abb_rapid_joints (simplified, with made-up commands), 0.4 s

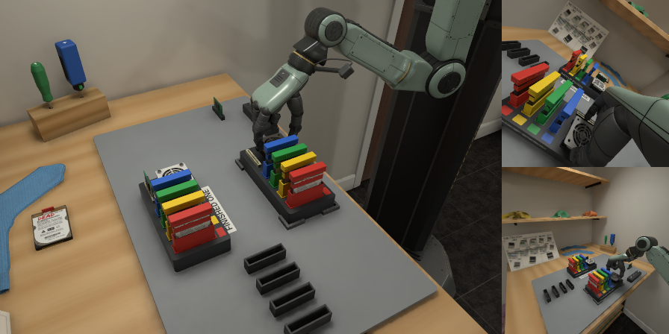R joints 37 -9 130 10 -85 -11, 437 -194 94, 2 4 -100, 92 -39 1, 41, tips 19 14 149, 19 96 150, 8 53 90, -13 48 80. Torso joints 721. Base. Camera 1049 238 649, -58 -48 -65, -64 77 0
MoveAbsJ [36.7,-8.6,129.9,10.3,-85.2,-10.6], v10, fine, tool0;
g_MoveTo 41.4;
Set_thumb [19.3,13.8,148.7];
Set_index [19.1,95.9,149.9];
Set_middle [8.1,52.7,89.7];
Set_ring [-13.3,48.4,79.7];
Set_torso [720.8];
Set_base [0.0,0.0,0.0];

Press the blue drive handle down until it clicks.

MoveAbsJ [29.6,-3.8,134.8,4.4,-93.9,-4.8], v150, fine, tool0;
g_MoveTo 39.3;
Set_thumb [19.3,16.3,148.4];
Set_index [19.0,96.6,150.4];
Set_middle [8.1,52.7,89.9];
Set_ring [-13.3,48.7,79.6];
Set_base [0.2,0.0,0.0];
